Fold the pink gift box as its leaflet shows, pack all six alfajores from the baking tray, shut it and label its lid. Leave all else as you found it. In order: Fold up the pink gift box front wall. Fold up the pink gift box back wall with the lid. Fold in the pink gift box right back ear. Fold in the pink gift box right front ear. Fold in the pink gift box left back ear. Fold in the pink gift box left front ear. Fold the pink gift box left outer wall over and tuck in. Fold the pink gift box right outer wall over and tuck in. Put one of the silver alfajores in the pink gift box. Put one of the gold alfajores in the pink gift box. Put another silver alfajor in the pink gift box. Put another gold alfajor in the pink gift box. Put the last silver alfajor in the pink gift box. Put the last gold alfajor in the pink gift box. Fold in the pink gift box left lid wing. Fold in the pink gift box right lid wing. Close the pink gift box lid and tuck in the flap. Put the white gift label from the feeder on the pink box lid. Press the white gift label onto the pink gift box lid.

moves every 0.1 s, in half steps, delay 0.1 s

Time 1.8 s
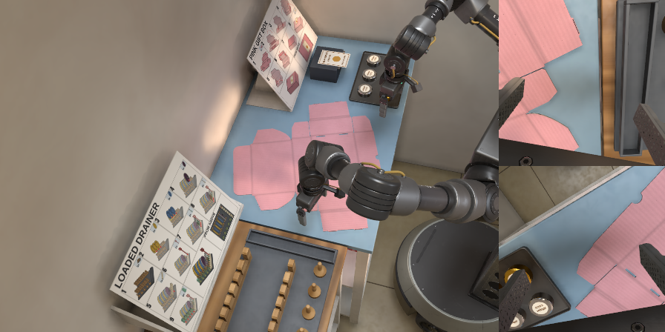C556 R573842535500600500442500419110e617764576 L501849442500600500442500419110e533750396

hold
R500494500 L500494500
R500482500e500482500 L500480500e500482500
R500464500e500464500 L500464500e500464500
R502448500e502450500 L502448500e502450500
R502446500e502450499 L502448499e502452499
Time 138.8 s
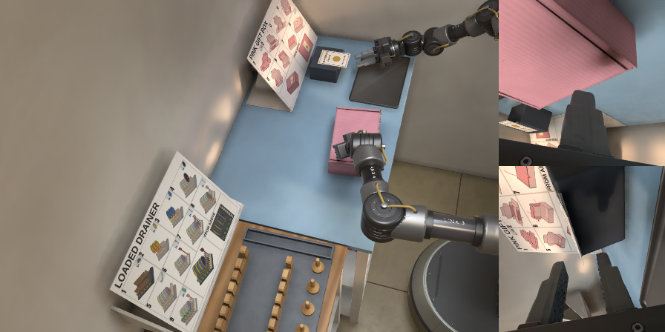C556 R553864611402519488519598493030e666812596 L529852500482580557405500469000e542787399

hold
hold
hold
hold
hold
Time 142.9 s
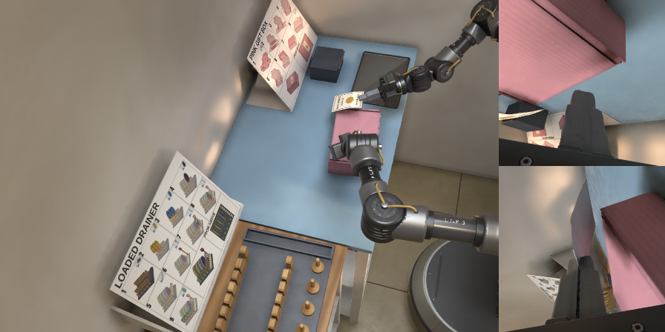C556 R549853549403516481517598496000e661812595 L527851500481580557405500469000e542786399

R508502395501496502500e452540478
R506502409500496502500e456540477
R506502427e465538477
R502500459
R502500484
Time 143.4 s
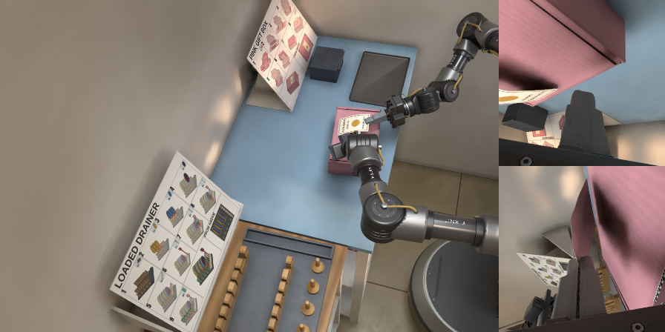C556 R552853523404515477516599497000e650822589 L527851500481580557405500469000e542786399

hold
hold
hold
R500514500501500502500 L504506524
R500528498 L510510552
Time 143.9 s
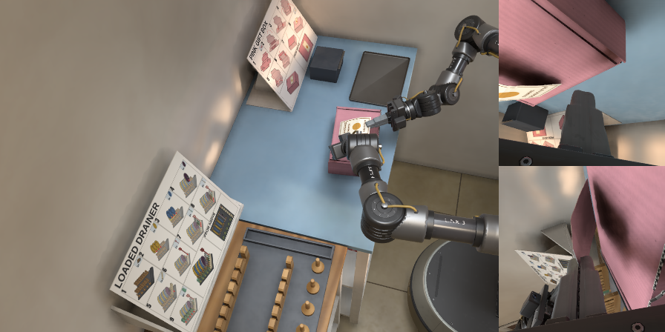C556 R552854522404514477515599497000e650823589 L527851501481580558405500469000e542787400

R504532499 L518514577
R506524501 L517516587e528508585
R508518500 L519518589e535506589
R507514496 L518520585500498500500
R505508497 L515532565
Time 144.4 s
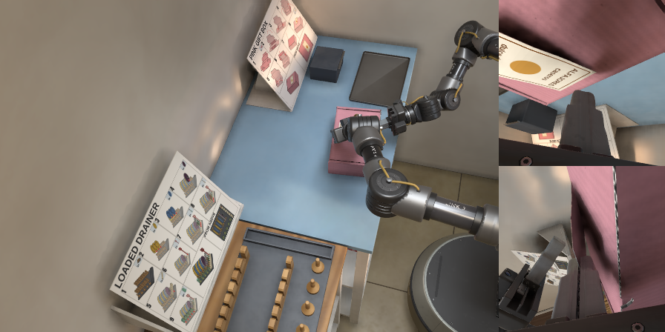C556 R553860522404514477515599497000e651827587 L531856523482580557405500469000e550789422

L508542541
L503536519
L500522506
L499514498
R500498498500500500516 L500514498
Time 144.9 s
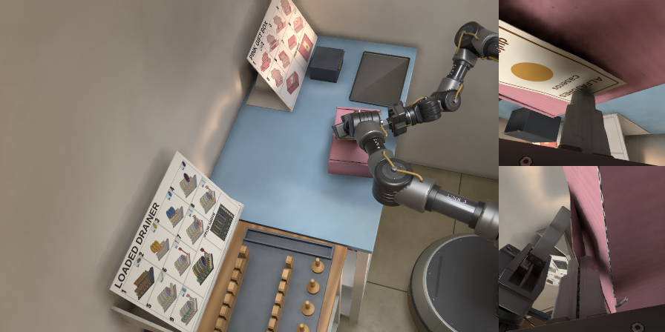C556 R553861522404514477515599497000e651828587 L532863528481580557405500469000e553794429

R500496500
R504492501
R516494502
R532496510
R543492533
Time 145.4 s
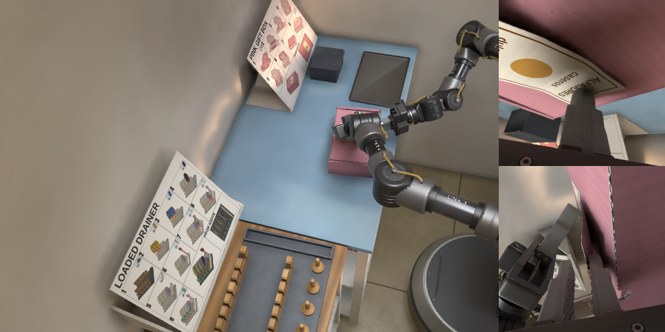C556 R555860522404514477515599497016e652827588 L532863528481580558405500469000e553795428

R544482563 L504504499498500500532
R534474587e567432535 L526484494
R521470596500500500534 L552466488
R515470597 L568476484e488480483
R515468598 L573506481
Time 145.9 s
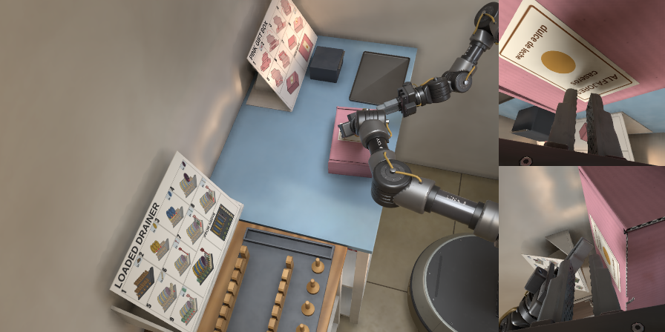C556 R564854541404514478515599497016e667815595 L538859527481580557405500469019e552793427

R514470600 L549524487
R512470600 L519522497
R510476585e540456504 L500520500
R507480564
R503488536 L499482496
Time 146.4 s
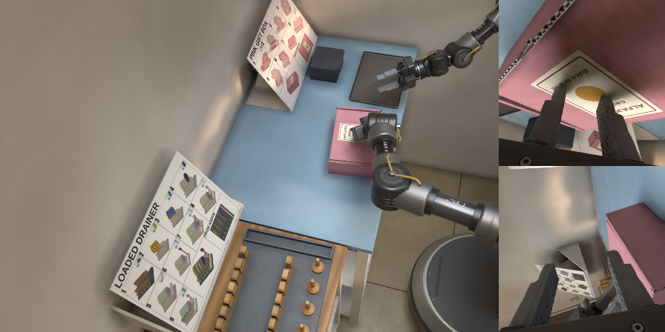C556 R566847565404514477515599497050e681803598 L547864525481580557405500469032e552795426

L497458487500500500518
R500498502 L490442456
L483448419
R501498496500500500500 L477458395e459472401
L476464389e462474396
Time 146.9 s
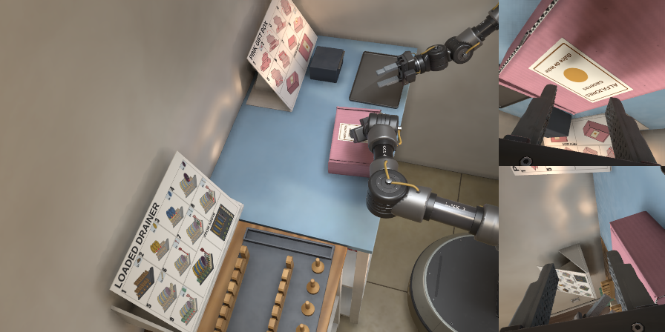C556 R567846568404514477515599497050e683800598 L545853514481580557405500468050e547789417

L475468386e468476391
L477470393e477474395
L480476408
L485480426
L492488457
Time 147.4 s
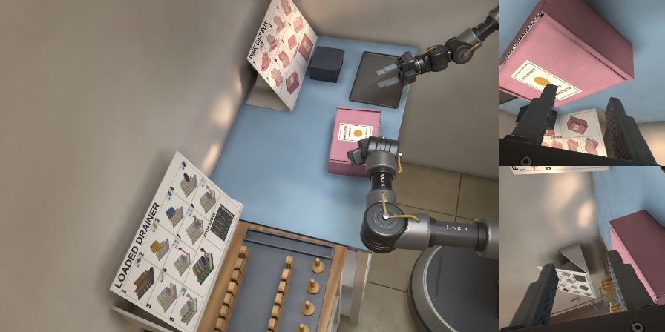C556 R567846567404514477515599497050e683801598 L540846488481580557405500468050e541783391

hold
hold
hold
L500500500
hold
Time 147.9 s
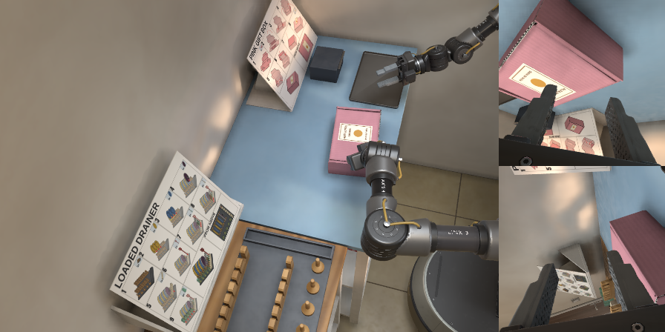C556 R567846568404514477515599497050e683801598 L539845485481580557405500469050e540782385

hold
hold
hold
hold
hold
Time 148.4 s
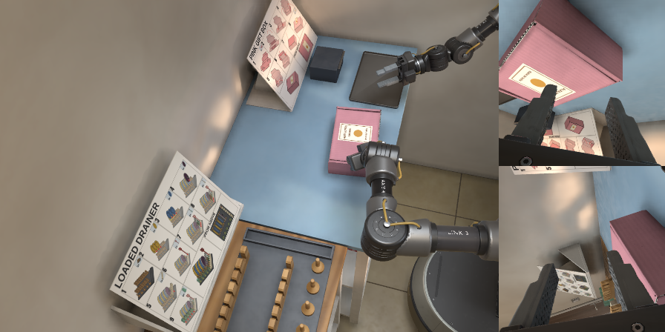C556 R567846568404514477515599497050e683801598 L539845485481580557405500469050e540782385

R500498498
hold
hold
hold
hold
hold
